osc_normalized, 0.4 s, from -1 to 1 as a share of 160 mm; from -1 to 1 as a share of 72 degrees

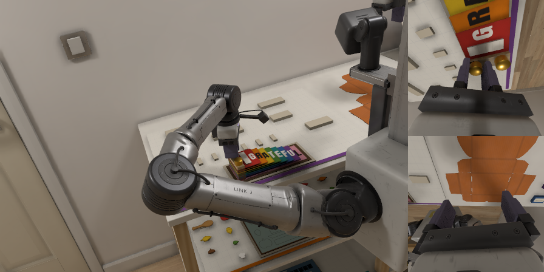R 402 -372 273, 0 0 -100, 0 -100 0, 94. L 379 282 80, 0 0 -100, -80 60 0, 26. Base. Camera -381 684 684, 78 -33 -53, -48 -86 -16

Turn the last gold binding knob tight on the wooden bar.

[0.000, 0.000, 0.000, 0.000, 0.000, 0.000, -1.00, 0.000, 0.000, 0.000, 0.000, 0.000, 0.074, 0.64, 0.000, 0.000, 0.000]
